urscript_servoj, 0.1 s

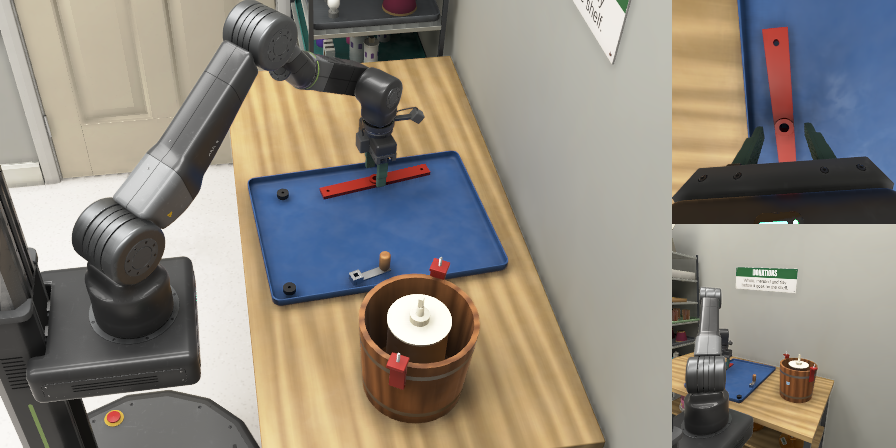R joints -41 64 60 0 56 30, 585 368 837, 0 0 -100, 18 -98 0, 57. Torso joints 492. Base. Camera 255 -1119 2204, 11 69 -71, 99 -15 1
servoj([-0.7118, 1.1213, 1.0401, 0.0017, 0.9835, 0.5293])
rq_move(122)
set_torso([0.492])
set_base([0.000, 0.000, 0.0000])

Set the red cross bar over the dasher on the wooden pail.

servoj([-0.7110, 1.1301, 1.0381, 0.0017, 0.9761, 0.5283])
set_base([0.000, 0.000, 0.0003])
